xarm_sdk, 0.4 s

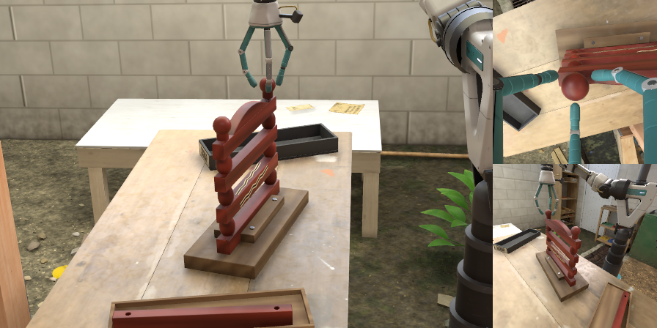R 468 -371 1056, 0 0 -100, 83 56 0, 54, tips 0 -33 199, 29 17 199, -29 17 200. Base. Camera 494 1457 1612, 2 -92 -39, -100 0 -4
arm.set_servo_cartesian([468.4, -371.3, 1055.9, 179.9, -0.1, 124.1])
arm.set_gripper_position(262)
arm.move_thumb(0.0, -33.1, 199.3)
arm.move_index(28.6, 16.6, 199.3)
arm.move_middle(-29.1, 17.2, 199.7)
base.move(0.0, 0.0, 0.0)

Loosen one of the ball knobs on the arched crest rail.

arm.set_servo_cartesian([468.5, -371.7, 1055.8, 180.1, -0.1, 69.1])
arm.set_gripper_position(263)
arm.move_thumb(0.0, -33.6, 199.3)
arm.move_index(28.0, 16.9, 199.2)
arm.move_middle(-29.8, 17.6, 199.7)
base.move(0.0, -0.1, 0.0)
